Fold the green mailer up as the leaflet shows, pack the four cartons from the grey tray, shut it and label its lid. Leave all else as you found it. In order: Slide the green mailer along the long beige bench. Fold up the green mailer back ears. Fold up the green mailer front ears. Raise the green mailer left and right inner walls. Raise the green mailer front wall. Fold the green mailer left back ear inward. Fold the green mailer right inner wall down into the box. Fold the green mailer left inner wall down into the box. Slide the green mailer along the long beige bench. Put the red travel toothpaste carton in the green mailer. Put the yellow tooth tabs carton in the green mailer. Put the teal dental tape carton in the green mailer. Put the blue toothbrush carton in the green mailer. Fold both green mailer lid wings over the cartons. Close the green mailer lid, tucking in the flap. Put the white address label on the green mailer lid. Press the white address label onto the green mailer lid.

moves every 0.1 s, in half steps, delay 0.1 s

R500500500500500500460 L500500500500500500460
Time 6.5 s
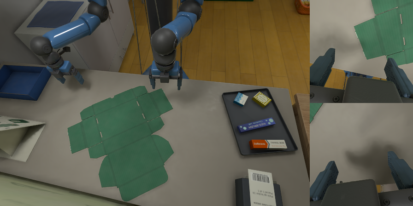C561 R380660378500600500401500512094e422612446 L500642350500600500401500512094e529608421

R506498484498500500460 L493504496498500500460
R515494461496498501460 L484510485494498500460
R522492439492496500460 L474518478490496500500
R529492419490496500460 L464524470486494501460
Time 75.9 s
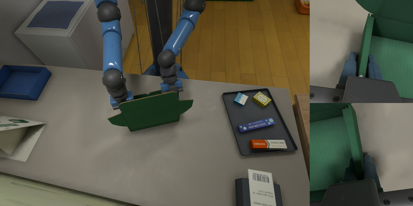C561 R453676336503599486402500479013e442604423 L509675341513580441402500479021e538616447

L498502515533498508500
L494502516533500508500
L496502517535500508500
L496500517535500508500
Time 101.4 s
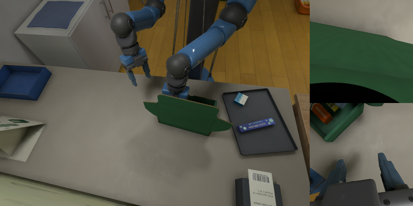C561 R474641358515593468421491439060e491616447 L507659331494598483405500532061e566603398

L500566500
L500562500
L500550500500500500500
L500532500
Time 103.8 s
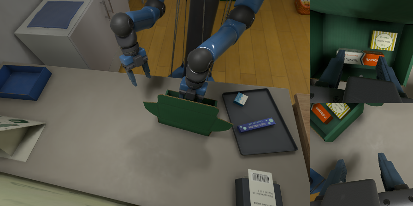C561 R474641358515593468421492439060e491616447 L523657335492598484408499538059e579610407

L600504524500512500500
L598504523500512500500
L600502524500510498500
L600502524500510498500
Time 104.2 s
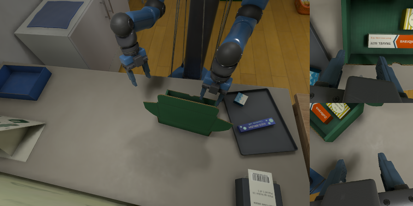C561 R474641358515593467421491439060e491616447 L548658340491598484412499548059e592615418

L600504524500512498500
L600504524500512498500
L598504523500512500500
L592508521500510500500
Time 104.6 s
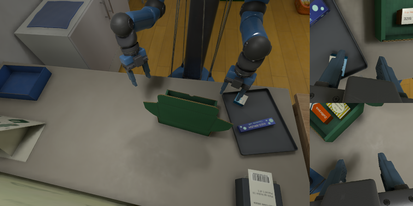C561 R474641358515593468421491439060e491616447 L571658346490598485417500555059e599617429

L567528514500506498500
L539544509500504498500
L516532504
L504510500
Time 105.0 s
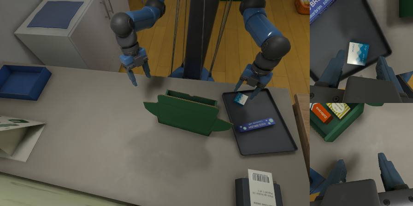C561 R474641359515593467421491439060e491616447 L586664349489598486420500560059e600617436

hold
hold
L500512498
L498526498
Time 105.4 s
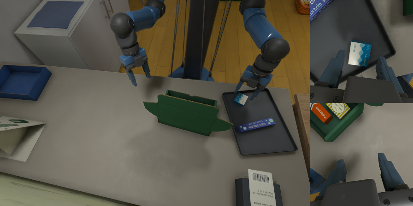C561 R474641358515593468421491439060e491616447 L586665349489598486420500560059e600617437

L498534498
L500536498500498500500
L500534500
L500530500500500500497
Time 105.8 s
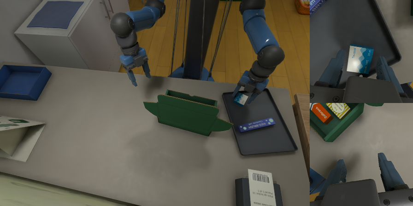C561 R474641358515593468421491439060e491616447 L586673349489598486420500560059e600617436

L500524500500500500496
L500516500
L500508500
hold
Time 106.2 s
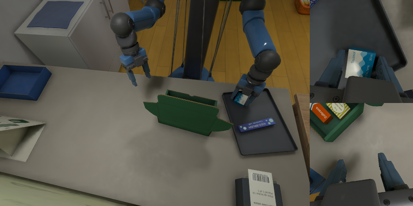C561 R474641358515593468421491439060e491616447 L586678349489598486420500560059e600617436

hold
L500500502500500500497
hold
L500500500500500500497
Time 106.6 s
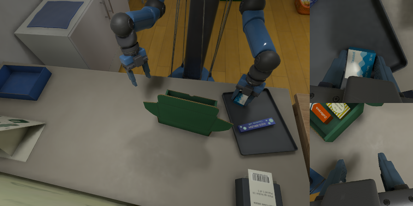C561 R474641358515593468421491439060e491616447 L586678349489598486420500560052e600617437

hold
hold
L500498500500500500497
hold
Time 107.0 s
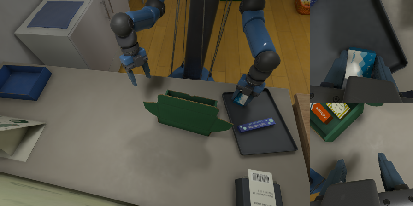C561 R474641358515593468421491439060e491616447 L586678349489598486420500560046e600617436

L500500500500500500497
hold
L500498500
L500482502
L498462502
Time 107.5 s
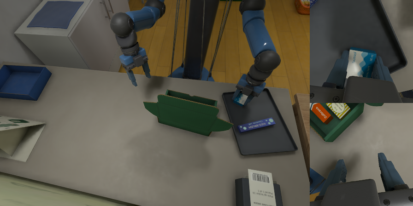C561 R474641359515593467421491439060e491616447 L586678349489598486420500560045e600617436

L496436500
L491416495
L466424482500494500500
L437448469500488500500
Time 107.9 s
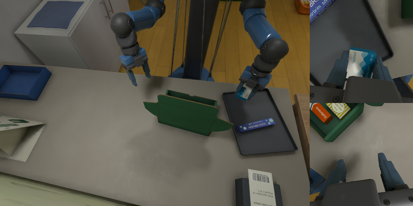C561 R474641359515593467421491439060e491616447 L584662348490598486419500559045e600617436

L420474461500488500500
L414492458500486500500
L410500457500484500500
L410500457500486502500
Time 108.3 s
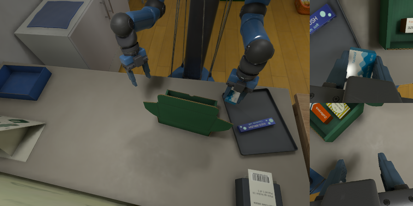C561 R474641358515593468421491439060e491616447 L566658339492598485413501550045e597616424

L412498458500486502500
L412498458500486500500
L412500458500486500500
L414500458500486502500
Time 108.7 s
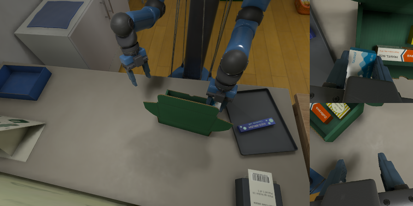C561 R474641359515593468421491439060e491616447 L549658331493599484409500541045e589613410

L427498465500488502500
L444498475500490500500
L471498487
L492498497
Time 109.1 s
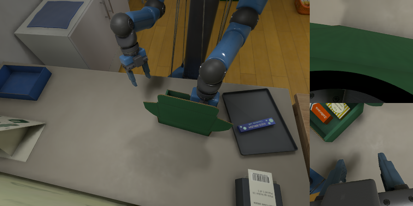C561 R474641358515593468421491439060e491616447 L531658323495599484405500532045e579608400

hold
hold
hold
hold
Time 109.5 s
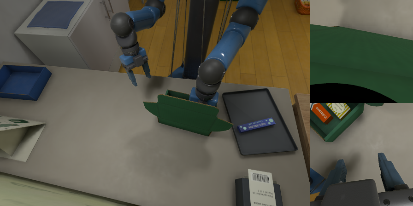C561 R474641359515593468421491439060e491616447 L531658323495599484405500532045e578607399

L500518498
L502540498
L502556500
L502566502
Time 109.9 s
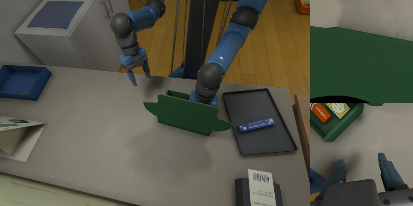C561 R474641358515593468421491439060e491616447 L532664322495599484405500532045e578607399

L500564502
L500552500
L500532500
L500516500498500502508
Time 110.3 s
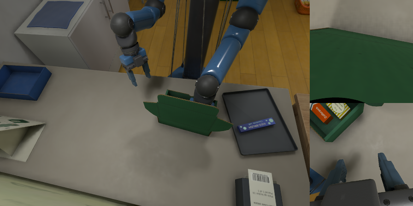C561 R474641358515593468421491439060e491616447 L532676323495599484405500532045e578607399

L500508500
L500504500500500500500
L500500500
hold
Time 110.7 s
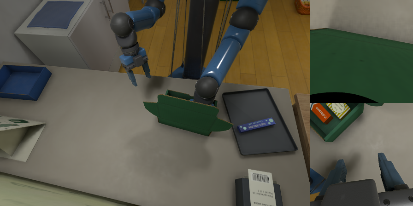C561 R474641359515593467421491439060e491616447 L532678323494598483405500532053e578607399

hold
L500472500
L500442500
L502418502
L510408503500502500493
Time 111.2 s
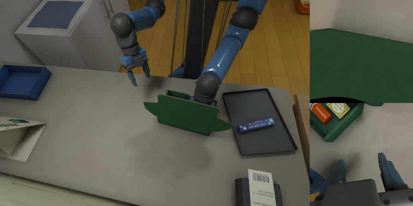C561 R474641358515593468421491439060e491616447 L532674322494598483405500532053e578608399

L534430500502516498500
L562460501505528494500
L576484501505534494500
L580496501505536494500
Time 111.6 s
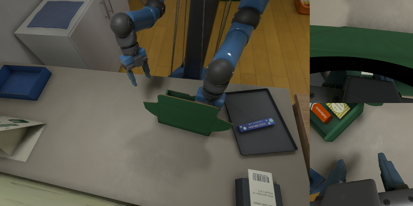C561 R474641359515593467421491439060e491616447 L539657323494599485410501543046e582609401

L580500501505536494500
L578500503505536494500
L578500503505536494500
L578500503505536494500
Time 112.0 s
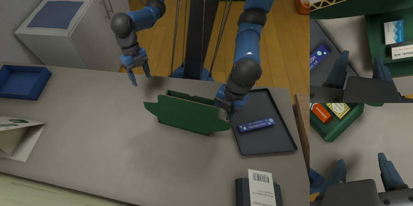C561 R474641358515593468421491439060e491616447 L557657323494599490425502566046e589611403

L580500503505536494500
L578500501505536494500
L579502499505536494500
L577502493505536494500
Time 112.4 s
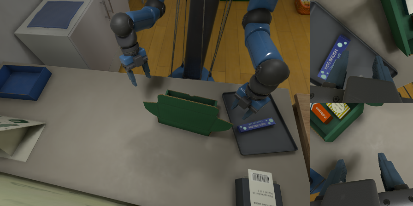C561 R474641358515593467421491439060e491616447 L575657324496600495446502584046e594612404

L573506482505536494500
L568514472503534494500
L549532473503526494500
L528546483502516496500
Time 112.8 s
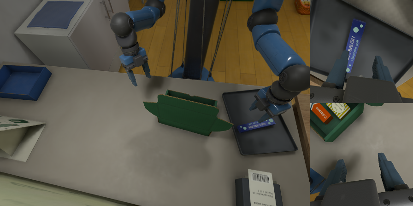C561 R474641359515593467421491439060e491616447 L591659320498600499471501596046e598610400

L511532493
hold
hold
L500498500
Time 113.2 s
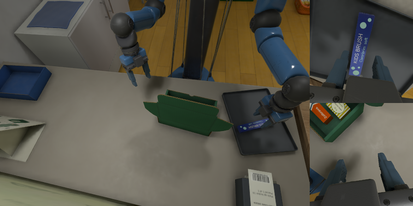C561 R474641358515593468421491439060e491616447 L595665318500600500478499598046e598610397

L500502500
L500514498
L500528498
L500534498
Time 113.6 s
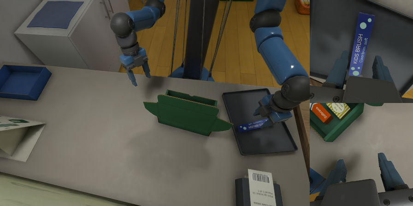C561 R474641358515593468421491439060e491616447 L595666318500600500478500598046e598610397

L500536500
L500534500
L500532500500502500497
L500524500500502500496
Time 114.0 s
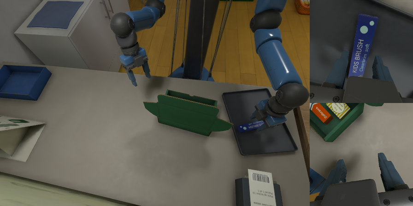C561 R474641358515593468421491439060e491616447 L595674317500600500478500598046e598609397

L500518500
hold
L500502500500500500497
hold
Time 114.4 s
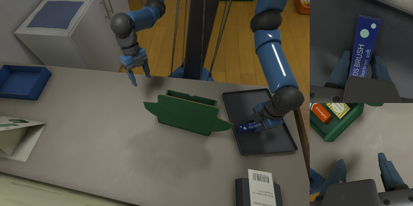C561 R474641358515593468421491439060e491616447 L595679317500600500479500598042e598609396

L500500502500500500497
hold
hold
hold
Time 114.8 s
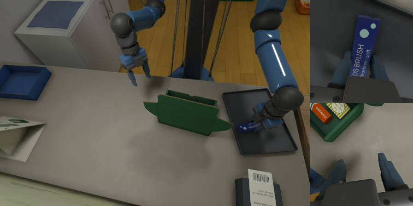C561 R474641358515593468421491439060e491616447 L595679317500600500479500598036e598609396

L500498500500500500497
hold
L500500500500500500497
L500500500
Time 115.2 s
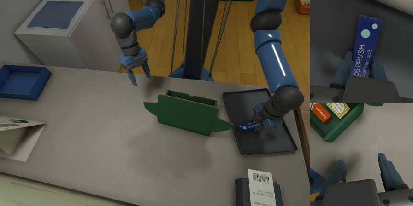C561 R474641358515593468421491439060e491616447 L595679317500600500479500598033e598609396

L500500500500500500497
hold
L500490500
L500474500
L498448502
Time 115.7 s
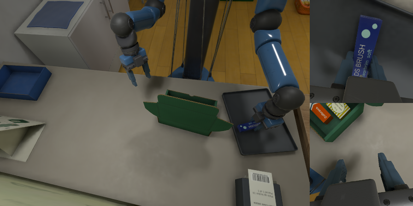C561 R474641358515593468421491439060e491616447 L595678317500600500479500598030e598609396

L496418502
L477414507500504500500
L446434518500512500500
L420460527500518500500
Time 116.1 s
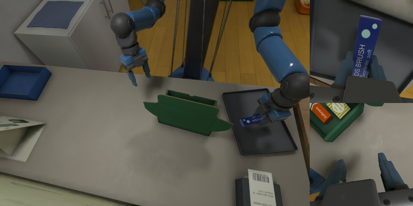C561 R474641358515593468421491439060e491616447 L591661318500600500481500598030e598610398

L408484532500520500500
L404498533502520500500
L404500533502522500500
L404500533500522502500
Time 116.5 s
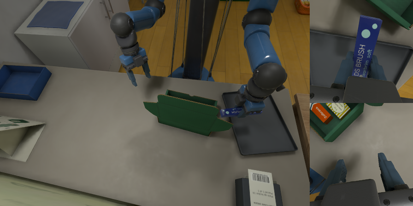C561 R474641358515593468421491439060e491616447 L573658324500600500494500600030e592611401

L404500531500520502500
L404500531500522500500
L402498531500522500500
L402500533500520502500
